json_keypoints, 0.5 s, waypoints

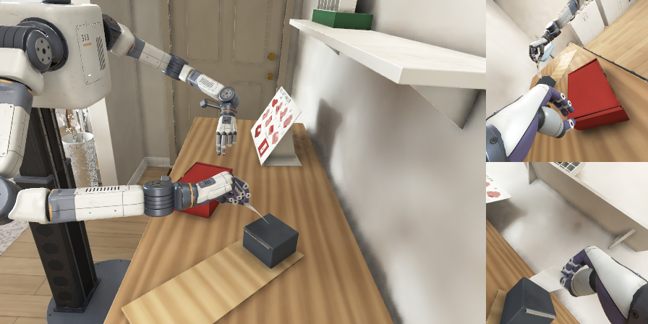R 590 -271 1016, 72 21 -66, 58 34 74, 0, tips 15 41 124, 22 52 125, 5 52 124, -10 43 56, -22 42 51. L 507 140 956, 0 -17 -99, 2 98 -17, 10, tips 15 -35 124, 23 -59 126, 6 -59 125, -10 -40 66, -21 -39 60. Camera 574 -954 1485, 2 89 -46, 100 1 6
{"right": {"points": [503.7, -296.0, 1094.8, 584.6, -274.1, 1008.4, 596.1, -267.2, 1023.2], "thumb": [15.2, 41.0, 123.5], "index": [22.2, 51.6, 124.7], "middle": [5.5, 51.8, 124.0], "ring": [-10.1, 42.9, 56.4], "little": [-21.9, 41.6, 50.6]}, "left": {"points": [507.2, 160.8, 1074.6, 507.5, 154.7, 953.8, 506.8, 125.4, 958.9], "thumb": [14.9, -34.5, 124.0], "index": [23.4, -59.1, 125.7], "middle": [5.9, -59.3, 125.5], "ring": [-9.9, -40.0, 66.2], "little": [-21.3, -39.2, 59.6]}}

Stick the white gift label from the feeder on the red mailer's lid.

{"right": {"points": [440.0, -202.0, 1090.4, 526.2, -212.3, 1007.0, 539.0, -210.5, 1022.3], "thumb": [16.5, 53.5, 118.8], "index": [21.4, 43.4, 121.0], "middle": [5.7, 46.5, 121.2], "ring": [-10.4, 42.3, 56.2], "little": [-21.2, 40.8, 51.0]}, "left": {"points": [508.2, 160.6, 1074.0, 508.4, 154.8, 953.2, 507.7, 125.3, 958.4], "thumb": [14.9, -34.3, 124.1], "index": [23.4, -58.6, 125.5], "middle": [5.9, -58.9, 125.3], "ring": [-10.0, -40.0, 66.5], "little": [-20.6, -39.2, 59.5]}}
